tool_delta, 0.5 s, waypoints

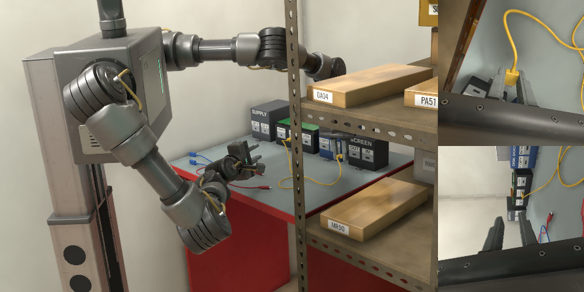R 65 568 1567, 52 6 85, 15 97 -16, 26. L 338 623 1612, 8 99 7, -86 3 52, 20. Base. Camera 698, -3 32 95, 100 9 0

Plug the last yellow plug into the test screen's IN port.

R500500500500500500500 L464457531504486538480 B500500500
